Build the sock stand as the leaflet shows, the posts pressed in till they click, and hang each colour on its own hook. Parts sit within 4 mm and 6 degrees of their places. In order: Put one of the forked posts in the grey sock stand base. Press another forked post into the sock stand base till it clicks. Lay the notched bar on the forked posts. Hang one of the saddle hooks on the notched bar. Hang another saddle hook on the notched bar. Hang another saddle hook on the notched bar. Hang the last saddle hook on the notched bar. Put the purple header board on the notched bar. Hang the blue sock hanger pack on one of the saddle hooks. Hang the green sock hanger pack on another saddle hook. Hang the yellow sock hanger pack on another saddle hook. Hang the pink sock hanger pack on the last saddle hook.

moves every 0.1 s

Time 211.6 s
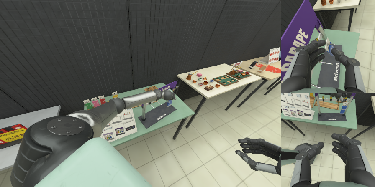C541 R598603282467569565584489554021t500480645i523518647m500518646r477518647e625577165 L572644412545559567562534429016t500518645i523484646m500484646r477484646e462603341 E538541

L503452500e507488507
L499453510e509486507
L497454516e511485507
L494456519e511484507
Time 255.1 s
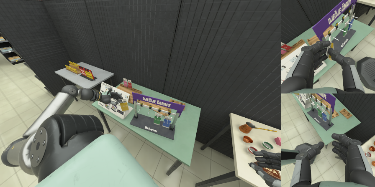C541 R603603272474569568589489545021t500480645i523518647m500518646r477518647e618577154 L460629378574557536525526407000t500508645i523497644m500492647r477493646e386602283 E544541

L530536474504515500500
L532536477505516500500
L533535481505516501500
L536536484505517501500t500493497i500503499m500508496r500503499e504501520
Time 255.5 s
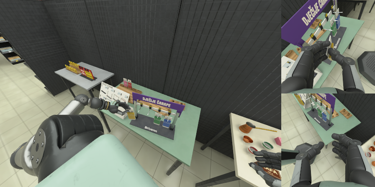C541 R603603272474569568589489545021t500480645i523518647m500518646r477518647e618577154 L474645368580556521502533406000t500508645i523497644m500492647r477493646e389607284 E544541

L538533490505517501500e506500530
L539529497505516501500e511503536
L534521504504513501500e514504535
L526514507503509500500e513502530
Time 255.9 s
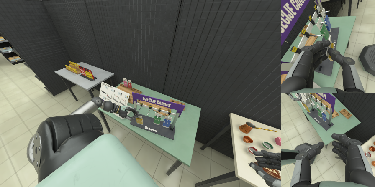C541 R603603272474569568589489545021t500480645i523518647m500518646r477518647e618577153 L491658365582556506480539410000t500508645i523497645m500492646r477493646e393608298 E544541

L514507505502505500500
L504502500
hold
hold
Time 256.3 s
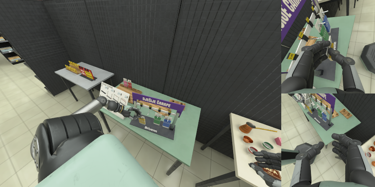C541 R603603272474569568589489545021t500480645i523518647m500518646r477518647e618577153 L495661367583556503476541412000t500508645i523497645m500492646r477494646e395608302 E544541

hold
L500499500
hold
hold
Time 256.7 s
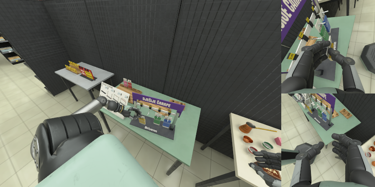C541 R603603272474569568589489545021t500480645i523518647m500518646r477518647e618577153 L495660367583556503476541412000t500508645i523497645m500492646r477493646e396608302 E544541

L498499499
hold
hold
hold
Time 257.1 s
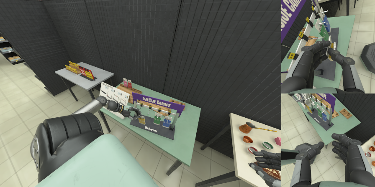C541 R603603272474569568589489545021t500480645i523518647m500518646r477518647e618577153 L494660367583556503476541412000t500508645i523497645m500492646r477493646e395608302 E544541

L506501500
L512502501499499501500
L515503501498498501500
L516502501498498501500
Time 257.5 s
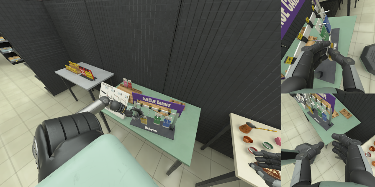C541 R603603272474569568589489545021t500480645i523518647m500518646r477518647e618577153 L500662367582557504477538411000t500508645i523497645m500492646r477494646e398610304 E544541

L515503501498498501500
L514503502498499501500
L513502504498499501500
L512501507
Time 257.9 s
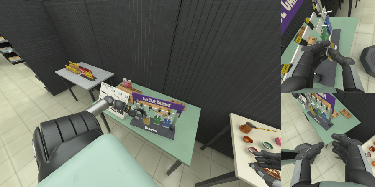C541 R603603272474569568589489545021t500480645i523518647m500518646r477518647e618577153 L506663369581559503478535409000t500508645i523497645m500492646r477494646e402612308 E544541

L509501510499499500500
L507499513
L505499514
L505499514
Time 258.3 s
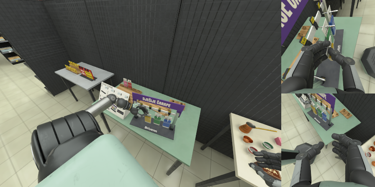C541 R603603272474569568589489545021t500480645i523518647m500518646r477518647e618577153 L509664375581559503479535409000t500508645i523497645m500492646r477494646e406613313 E544541

L505499514
L505499513
L504501511
L503502509
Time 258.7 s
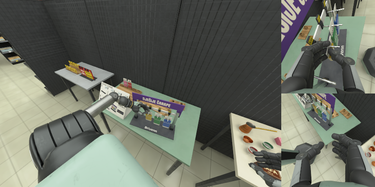C541 R603603272474569568589489545021t500480645i523518647m500518646r477518647e618577153 L511664381581559503479535409000t500508645i523497645m500492646r477494646e410612318 E544541

L501501505
L500500501
hold
hold
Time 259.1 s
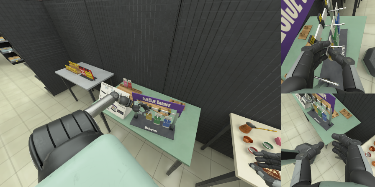C541 R603603272474569568589489545021t500480645i523518647m500518646r477518647e618577153 L512665382581559504479535409000t500508645i523497645m500492646r477494646e411612319 E544541

Lt500496498i500501499m500504498r500501499
Lt500501500i500501500m500501500r500500501
Li500499500m500499500r500499500
Lt500501500
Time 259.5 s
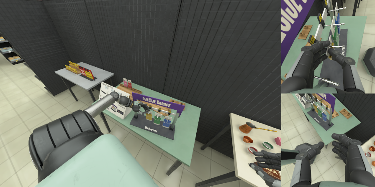C541 R603603272474569568589489545021t500480645i523518647m500518646r477518647e618577153 L512665382581559504479535409000t500509645i523496645m500491647r477493647e411612319 E544541

Lt500501500i500498500m500499500r500499500
Lt500502500i500498500r500498500
Lt500506500i500495500m500495499r500495500
Lt500510500i500490501m500492499r500492500
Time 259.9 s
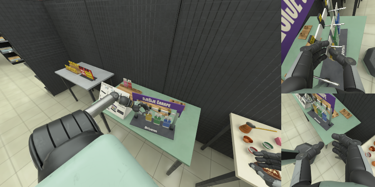C541 R603603272474569568589489545021t500480645i523518647m500518646r477518647e618577153 L512665382581559504479535409005t500512645i523493645m500489646r477490647e411612319 E544541

Lt500508500m500493500
Lt500505500i500493501m500496500r500495500
Li500496501
hold
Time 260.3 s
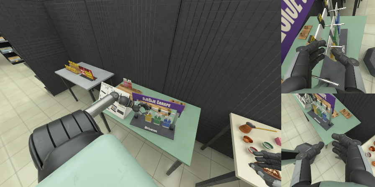C541 R603603272474569568589489545021t500480645i523518647m500518646r477518647e618577153 L512665382581559504479535409017t500518645i523485646m500483646r477484647e411612319 E544541

L494494500
L485485501
L475478503499496500500
L465474506497489500500
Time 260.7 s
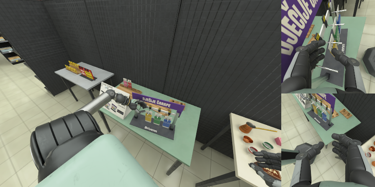C541 R603603272474569568589489545021t500480645i523518647m500518646r477518647e618577153 L504658383581559507483534407017t500518645i523484646m500483646r477484647e406610317 E544541

L460474507496485499500
L456475509496483498500
L455478510495483499500
L454479511495484499500
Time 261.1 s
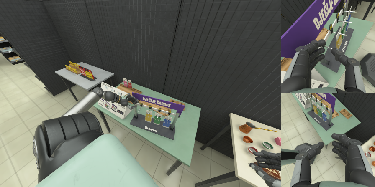C541 R603603272474569568589489545021t500480645i523518647m500518646r477518647e618577153 L485647389578559523508527404017t500518645i523484646m500483646r477484647e397608307 E544541

L454479512496485499500
L453480512497487499500
L453479512498490499500
L454480512498493500500
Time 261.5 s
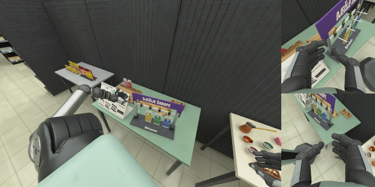C541 R603603272474569568589489545021t500480645i523518647m500518646r477518647e618577153 L464639394574559534525523406017t500518645i523484646m500483646r477484647e392605300 E544541

L460483511498495500500
L467485509499496500500
L479490505
L491495501
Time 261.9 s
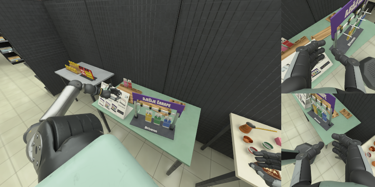C541 R603603272474569568589489545021t500480645i523518647m500518646r477518647e618577153 L452633398572559536529521407017t500518645i523484646m500483646r477484647e389601300 E544541

hold
hold
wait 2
B499502499
B498506496
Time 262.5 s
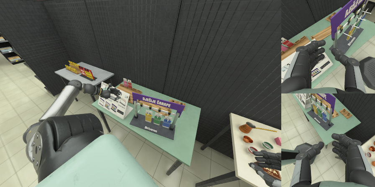C541 R603603272474569568589489545021t500480645i523518647m500518646r477518647e618577153 L452633398572559536529522407017t500518645i523484646m500483646r477484647e389600300 E544541

L499499499 B495513491
B492521486
B489528481
B488534478
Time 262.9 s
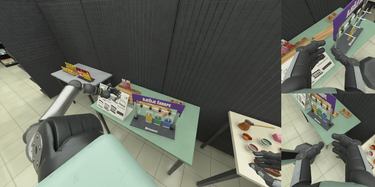C541 R602603272474569568589490545021t500480645i523518647m500518646r477518647e617577153 L451633398572559536529522407017t500518645i523484646m500483646r477484647e387600300 E544541

B486540474
B483546470
B482551466
B481555463
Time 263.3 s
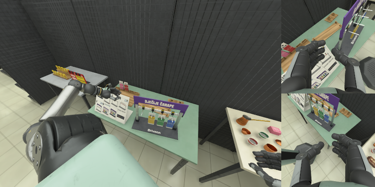C541 R603603272474569568589490545021t500480645i523518647m500518646r477518647e617577153 L452633398572559536529522407017t500518645i523484646m500483646r477484647e388600300 E544541

B479558461
B478561460
B478565458
B477567456
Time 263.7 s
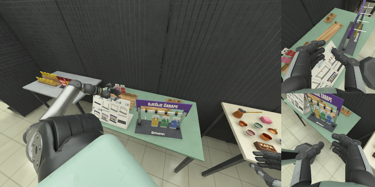C541 R603603272474569568589489545021t500480645i523518647m500518646r477518647e618577154 L452633398572559536529522407017t500518645i523484646m500483646r477484647e388600301 E544541

B477566456
B477566456
B478566456
B478566456
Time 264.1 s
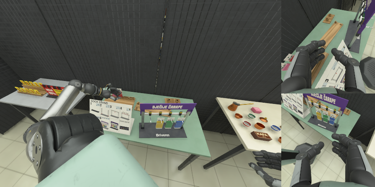C541 R603603272474569568589489545021t500480645i523518647m500518646r477518647e618577154 L452633398572559536529522407017t500518645i523484646m500483646r477484647e389600301 E544541

B478562459
B479560461
B480556463
B482552465
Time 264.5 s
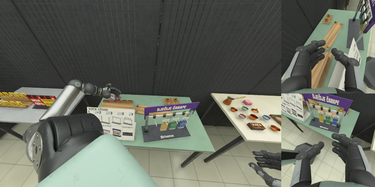C541 R603603272474569568589489545021t500480645i523518647m500518646r477518647e619577153 L452634398572559536529522407017t500518645i523484646m500483646r477484647e390600300 E544541

B483546469
B485541473
B487535477
B490529481
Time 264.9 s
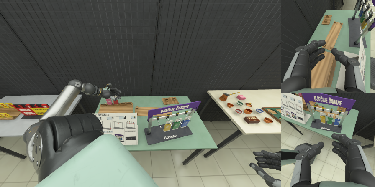C541 R603603272474569568589489545021t500480645i523518647m500518646r477518647e619577153 L453634398572559536529522407017t500518645i523484646m500483646r477484647e390600300 E544541

B492523485
B494516489
B496508494
B497503497
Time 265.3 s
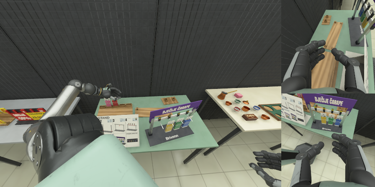C541 R604603272474569568589489545021t500480645i523518647m500518646r477518647e619577152 L453634398572559536529521407017t500518645i523484646m500483646r477484647e390600299 E544541

B495503496
B489507492
B482512487
B476516483
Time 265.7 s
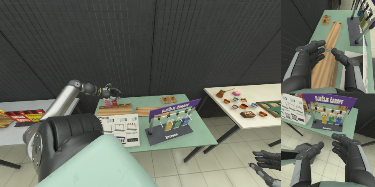C541 R602604272473569568589490545021t500480645i523518647m500518646r477518647e616577153 L451633398572560536529522407017t500518645i523484646m500483646r477484647e386600300 E544541

B470520478
B465524474
B460527471
B456530467
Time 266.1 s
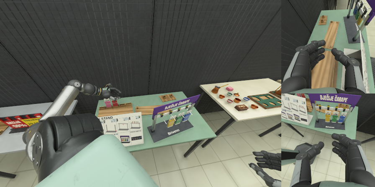C541 R603603272474569568589489545021t500480645i523518647m500518646r477518647e617577153 L452633398572559536529522407017t500518645i523484646m500483646r477484647e388600300 E544541

B453532465
B449535462
B446537460
B444539458
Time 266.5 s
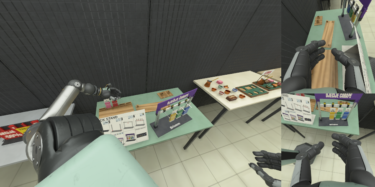C541 R603603272474569568589489545021t500480645i523518647m500518646r477518647e618577153 L452633398572559536529522407017t500518645i523484646m500483646r477484647e388600300 E544541

B442540457
B441540456
B440541455
B442540456
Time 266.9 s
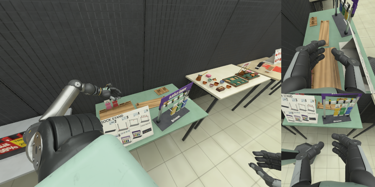C541 R603603272474569568589489545021t500480645i523518647m500518646r477518647e618577153 L452633398572559536529522407017t500518645i523484646m500483646r477484647e389600300 E544541

B443539458
B445538460
B447537460
B451534463
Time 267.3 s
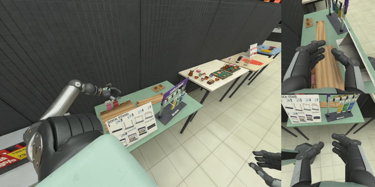C541 R603603272474569568589489545021t500480645i523518647m500518646r477518647e619577154 L452633398572559536529522407017t500518645i523484646m500483646r477484647e389600301 E544541

B453532465
B457530468
B462526472
B466522475
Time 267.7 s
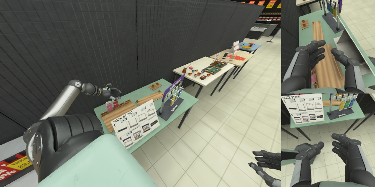C541 R603603272474569568589489545021t500480645i523518647m500518646r477518647e619577154 L452633398572559536529522407017t500518645i523484646m500483646r477484647e390600301 E544541

B472518479
B479514484
B484510488
B491506493
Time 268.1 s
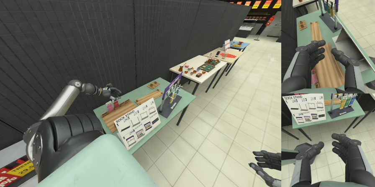C541 R603603272474569568589489545021t500480645i523518647m500518646r477518647e619577153 L453633398572559536529522407017t500518645i523484646m500483646r477484647e390600300 E544541

hold
hold
hold
hold
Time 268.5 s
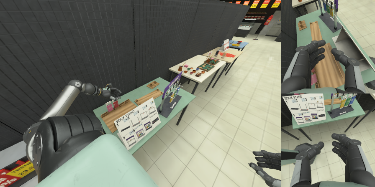C541 R603603272474569568589490545021t500480645i523518647m500518646r477518647e618577153 L452633398572559536529522407017t500518645i523484646m500483646r477484647e389600300 E544541

hold
hold
hold
hold
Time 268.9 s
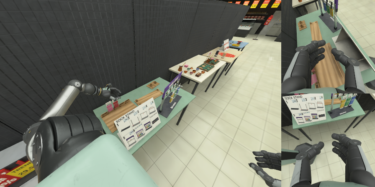C541 R603603272474569568589489545021t500480645i523518647m500518646r477518647e618577153 L452633398572559536529522407017t500518645i523484646m500483646r477484647e389600300 E544541

hold
hold
L487498497499495500500e493494491
L472498497497490499500e489492483
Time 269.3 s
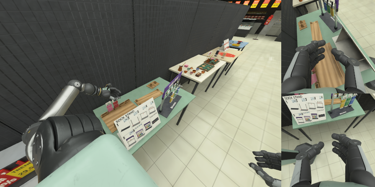C541 R603603272474569568589490545021t500480645i523518647m500518646r477518647e618577153 L450633398571560538532521408017t500518645i523484646m500483646r477484647e387599298 E544541

L461506499496487499500e493498482
L455515503496485499500e498504483
L455523506496485499500e500505486
L457527508496485499500
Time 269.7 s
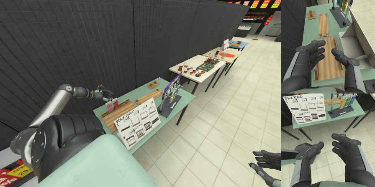C541 R603603272474569568589489545021t500480645i523518647m500518646r477518647e618577154 L432639400563561548551515415017t500518645i523484646m500483646r477484647e386600292 E544541

L457530509497486499500
L457531510497488499500
L459532510497490500500
L461533511498491500500
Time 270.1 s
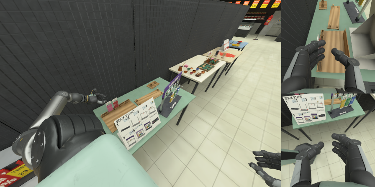C541 R603603272474569568589489545021t500480645i523518647m500518646r477518647e618577153 L413653405554563556566510425017t500518645i523484646m500483646r477484647e387601292 E544541

L464536513498492500500
L470534515499494500500
L481529514500496501500
L491524511499497501500
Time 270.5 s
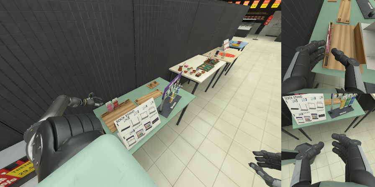C541 R603603272474569568589489545021t500480645i523518647m500518646r477518647e618577153 L400668411550563559572508431017t500518645i523484646m500483646r477484647e390601302 E544541

L496514507
hold
hold
L500499498
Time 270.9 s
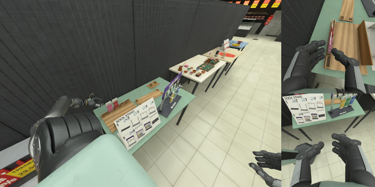C541 R603603272474569568589489545021t500480645i523518647m500518646r477518647e618577153 L399672414549564559573508432017t500518645i523484646m500483646r477484647e391600305 E544541

hold
hold
hold
hold
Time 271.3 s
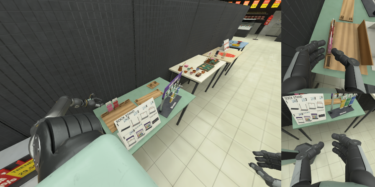C541 R603603272474569568589489545021t500480645i523518647m500518646r477518647e618577153 L399672414548564559573508432017t500518645i523484646m500483646r477484647e391600306 E544541

L501498498
hold
hold
hold
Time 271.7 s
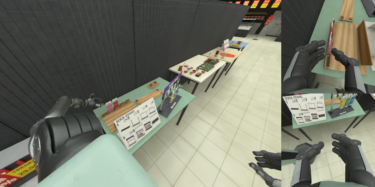C541 R603603272474569568589489545021t500480645i523518647m500518646r477518647e618577153 L400672414548564559573508432017t500518645i523484646m500483646r477484647e391601305 E544541

L506505504501500500500
L512511509
L515513512501500501500
L514514512
